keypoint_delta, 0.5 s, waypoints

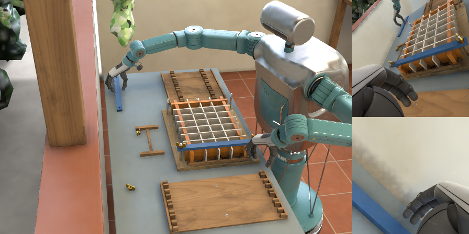R -264 1102 1854, 0 100 0, -99 0 -16, 38, tips 15 21 125, 24 73 125, 6 74 125. L 310 965 1156, 0 100 0, 77 0 -64, 40, tips 15 -19 124, 24 -74 125, 7 -75 125. Base. Camera 1933, 1 56 83, 100 -2 0

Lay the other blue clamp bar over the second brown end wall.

R500517500484500497516500503t500510500i500492500m500492500 L500500500503500497496500503t500500500 B500500500
